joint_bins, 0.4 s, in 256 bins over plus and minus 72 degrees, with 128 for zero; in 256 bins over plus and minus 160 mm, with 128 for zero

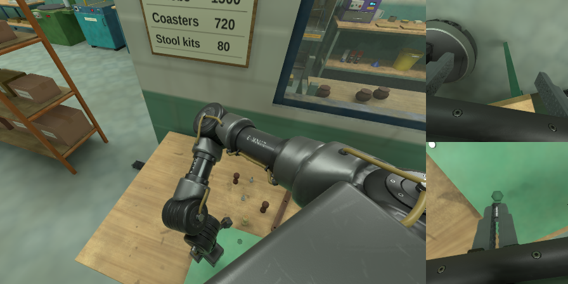R joints 74 2 -126 126 -69 -33 104, 260 -99 76, 0 -1 -100, -95 -32 0, 6. L joints 94 74 -122 126 -66 -15 -125, 330 451 162, 0 0 -100, 99 13 0, 110. Torso joints 890. Base. Camera 118 -40 766, 59 -36 -72, -52 -85 0

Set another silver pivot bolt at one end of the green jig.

128 128 128 128 128 128 127 0 128 128 128 128 128 128 127 255 128 128 128 128
